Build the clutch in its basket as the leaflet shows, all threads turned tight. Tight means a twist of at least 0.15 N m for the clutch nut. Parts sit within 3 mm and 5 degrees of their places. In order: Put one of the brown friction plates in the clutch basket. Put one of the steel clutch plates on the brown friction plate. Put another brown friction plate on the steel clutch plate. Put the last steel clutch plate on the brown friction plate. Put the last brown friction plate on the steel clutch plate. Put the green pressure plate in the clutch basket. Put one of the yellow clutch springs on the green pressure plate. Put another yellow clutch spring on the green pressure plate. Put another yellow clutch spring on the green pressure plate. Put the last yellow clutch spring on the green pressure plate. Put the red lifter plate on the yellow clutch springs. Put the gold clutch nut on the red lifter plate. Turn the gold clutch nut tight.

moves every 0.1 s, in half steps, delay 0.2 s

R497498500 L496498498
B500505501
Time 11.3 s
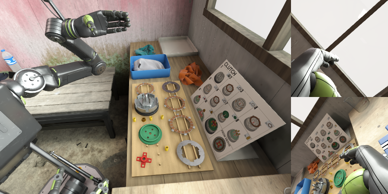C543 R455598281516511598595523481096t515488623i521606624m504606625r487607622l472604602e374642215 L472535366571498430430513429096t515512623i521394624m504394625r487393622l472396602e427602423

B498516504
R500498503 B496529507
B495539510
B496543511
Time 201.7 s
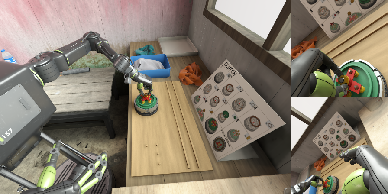C543 R455584291512512599596523485096t515488623i521606624m504606625r487607622l472604602e380633228 L494638402500600500401500511006t515468624i516439625m506456568r490459561l479460555e415583459

L496500498500576500500t502484495i502516494m500500498
L497500500501576502500
L497500500501576502500t502482494i503518493m500499498r500499498l500499499
L497502497501580502500
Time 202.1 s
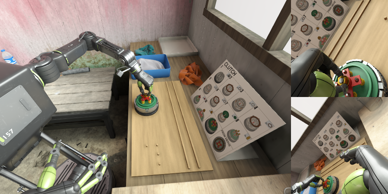C543 R455584291512512599596523485096t515488623i521606624m504606625r487607622l472604602e381633227 L494638401501600500419501558005t515468624i515439625m506456566r490458559l478459553e413584459

L496502498501586502500t501480493i503519493m500499498r500499498l500499498
Re500498500 L496502498503592500500e560494469
L497502497503598500500
L497502497503602500500
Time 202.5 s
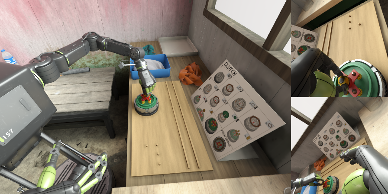C543 R455584291512512599596523485096t515488623i521606624m504606625r487607622l472604602e381633227 L494638401500600499468501595006t515468624i516440625m506455564r490457557l478458552e423584455

L497502497503604503500
L497500497504594502500
L497500497503556500500
L497500497503520500500
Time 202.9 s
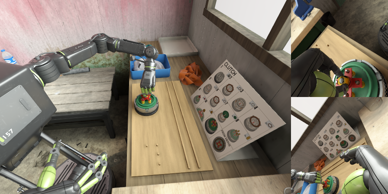C543 R455584291512512599596523485096t515488623i521606624m504606625r487607622l472604602e381633227 L494638401500600499542501591006t516469624i516440625m506455563r490457557l478458551e439583444

L497500500
hold
Lt500486496i502513496r500500499
L499500498503494500500t500496499i501504499r500500499
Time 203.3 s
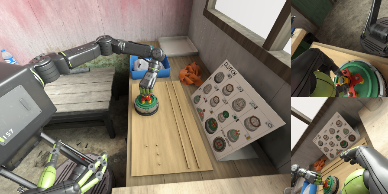C543 R455584291512512599596523485096t515488623i521606624m504606625r487607622l472604602e381633227 L494638401500600499556501583006t516469624i516440625m506455563r490457557l478458551e441584442

L499500498503486500500t500501500i500499500r500500501
Re501500502 L497500500502470499500t500503500i499497500r500500501e481494518
L497502500502450499500t500504500i499496500
L497500503500426500500
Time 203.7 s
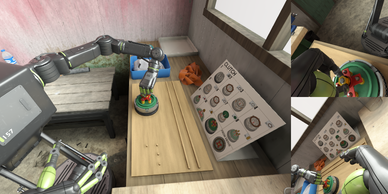C543 R455584291512512599596523485096t515488623i521606624m504606625r487607622l472604602e381633227 L494638401500600499549500587008t516470625i516439625m506455563r490457557l478458551e439583444

L495500504500408500500i500498500
L496496501499400498500
L497494500499400498500
L497496500499410498500
